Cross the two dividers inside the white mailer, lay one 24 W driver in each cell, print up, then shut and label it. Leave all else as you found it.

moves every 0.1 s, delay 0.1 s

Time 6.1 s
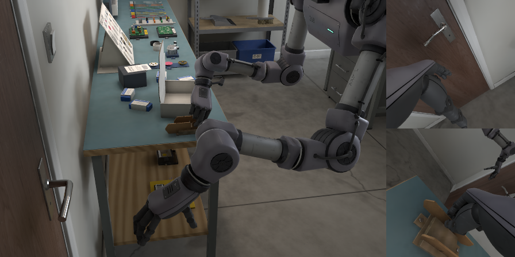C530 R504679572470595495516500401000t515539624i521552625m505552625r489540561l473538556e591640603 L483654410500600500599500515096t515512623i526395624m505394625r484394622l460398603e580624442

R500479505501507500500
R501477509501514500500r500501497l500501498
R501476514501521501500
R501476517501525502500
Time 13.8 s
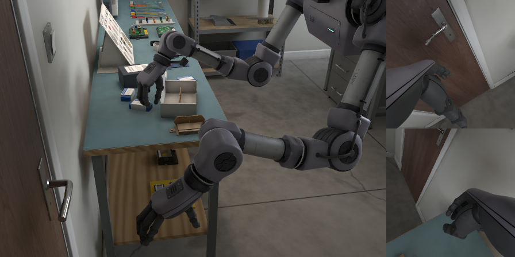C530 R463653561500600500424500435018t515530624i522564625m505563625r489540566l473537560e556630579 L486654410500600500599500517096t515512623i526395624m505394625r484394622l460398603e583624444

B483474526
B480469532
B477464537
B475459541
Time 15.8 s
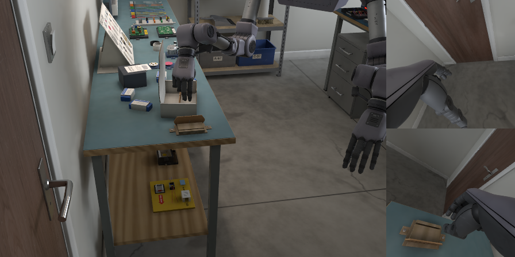C530 R497653576500600500491500400018t515530624i522564625m505563625r489540566l473537560e550630653 L619654484500600500558500581096t515512623i526395624m505394625r484394622l460398603e664624576

B469449552
B471453548
B473456544
B476461539
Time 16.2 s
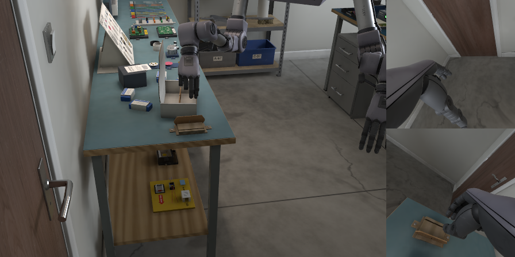C530 R501653581500600500505500400018t515530624i522564625m505563625r489540566l473537560e543630665 L635654507500600500546500589096t515512623i526395624m505394625r484394622l460398603e667624604

B479466534
B482472528
B486478522
B489484517
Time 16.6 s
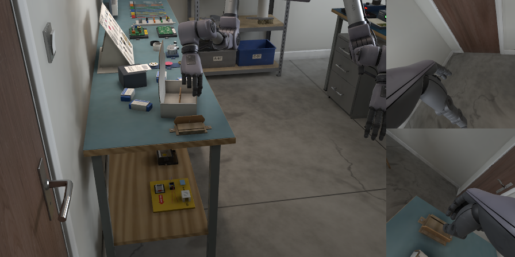C530 R503653585499600500513500401018t515530624i522564625m505563625r489540566l473537560e538630672 L642654522500600500539500592096t515512623i526395624m505394625r484394622l460398603e666624622

B493490511
hold
hold
hold
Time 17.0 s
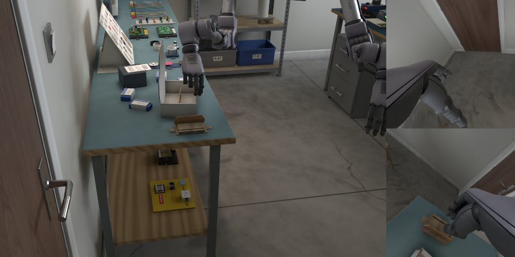C530 R503653585500600500515500401018t515530624i522564625m505563625r489540566l473537560e537630673 L644654526500600500537500593096t515512623i526395624m505394625r484394622l460398603e666624625

hold
hold
hold
hold
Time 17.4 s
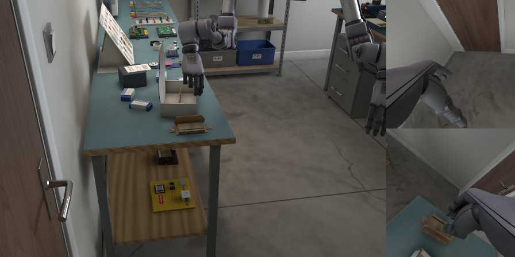C530 R503653585500600500515500401018t515530624i522564625m505563625r489540566l473537560e537630673 L644654525500600500537500593096t515512623i526395624m505394625r484394622l460398603e666624625

R500515499t500499500i500501500m500501500
R500531499t500498500i500502500m500502500
R501539499500499500500
R501534499
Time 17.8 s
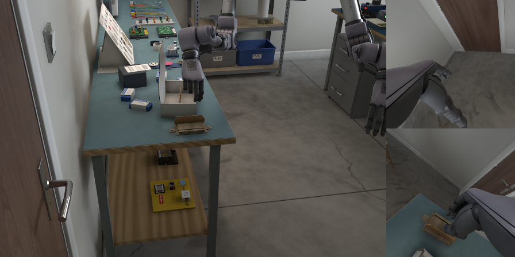C530 R503662585500600500516500401021t515529624i522565625m505565625r489540566l473537560e537631676 L644654526500600500537500593096t515512623i526395624m505394625r484394622l460398603e666624625

R500521499
hold
hold
hold
R500511500
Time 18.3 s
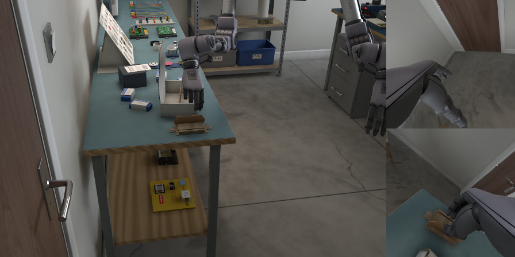C530 R503667585500600500516500401022t515528624i522566626m505565625r489540566l473537560e537632677 L644654526500600500537500593096t515512623i526395624m505394625r484394622l460398603e666624625

R500521500501501500500
R500524501
R500520500
R499517500
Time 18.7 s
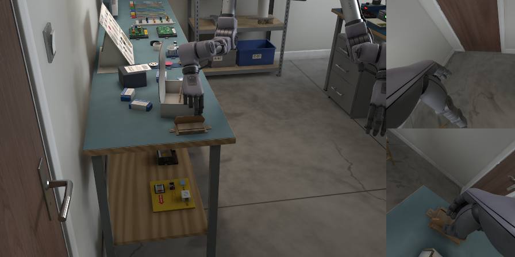C530 R503675585500600501515501401022t515528624i522566626m505565625r489540566l473537560e537632677 L644654526500600500537500593096t515512623i526395624m505394625r484394622l460398603e666624625

R500514500
R500509500
hold
hold
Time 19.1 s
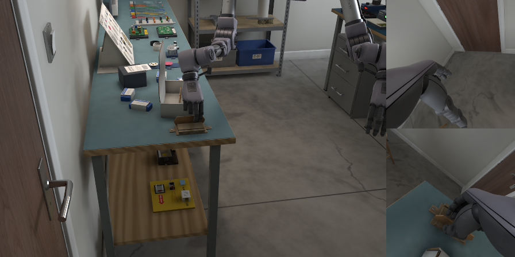C530 R503680585500600501515501401022t515528624i522566626m505565625r489540566l473537560e537632678 L644654526500600500537500593096t515512623i526395624m505394625r484394622l460398603e666624625

hold
Rt500504500i500496500m500496500
Rt500506500i499494500m500495500
Rm500495500
Rt500505500i499494500m500495500
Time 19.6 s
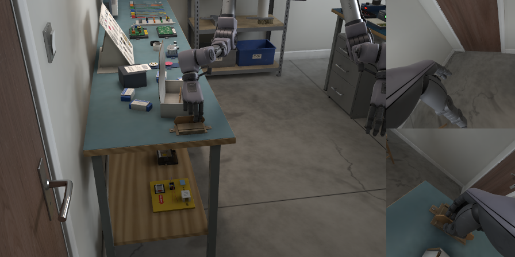C530 R503680585500600501515501401012t515533624i522561626m505561625r489540566l473537560e537632678 L644654526500600500537500593096t515512623i526395624m505394625r484394622l460398603e666624625

Rt500504500i499494500m500495500
Rt500504500i499494500m500495500
Rt500505500i499493500m500495500
Rt500505500m500495500
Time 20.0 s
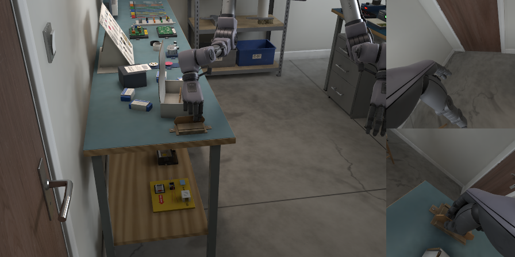C530 R503680585500600501515501401002t515538625i521554626m505555626r489540566l473537560e537632678 L644654526500600500537500593096t515512623i526395624m505394625r484394622l460398603e666624625

Rt500502500i500497499m500498500
Rt501507497i500495498m500497498r500500499l500500499
R500497500t502515494i499492496m500494496r500500497l500500497
R500490500t503521491i499492496m500493495
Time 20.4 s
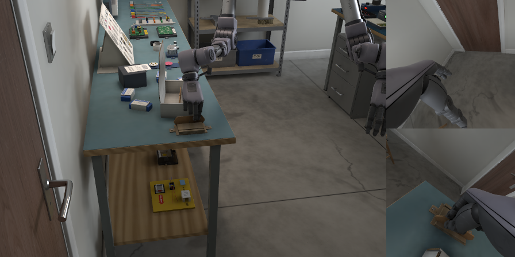C530 R503679585500600501515501401000t515537625i521551626m505552625r489540565l473537558e537632678 L644654526500600500537500593096t515512623i526395624m505394625r484394622l460398603e666624625

R499483501m500494497r500500497
R497478504500501500500r500500497l500500498
R494474511500502500500t503519493l500500498
R491468521499503500500r500500497l500500498
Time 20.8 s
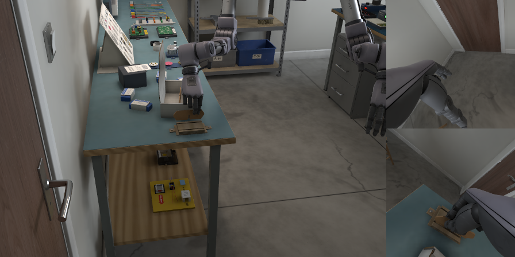C530 R502671587499600500514500401000t514538624i521550625m505552625r489540561l473537555e537633679 L644654525500600500537500593096t515512623i526395624m505394625r484394622l460398603e666624625

R490467532499504499500r500501497l500500498
R492469541498505498500
R493478546498505498500r500501497l500501498
R492487550498505498500
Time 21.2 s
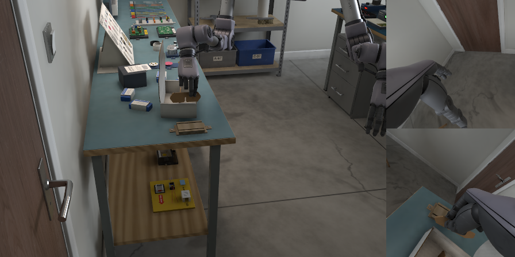C530 R499659602501600497507497400000t514538624i521550625m505552625r488541558l473538553e534637692 L644654525500600500537500593096t515512623i526395624m505394625r484394622l460398603e666624625

R490495552500505499500
R487501553501506500500r500501499l500501499
R487506547502505500500
R489512539503504500500
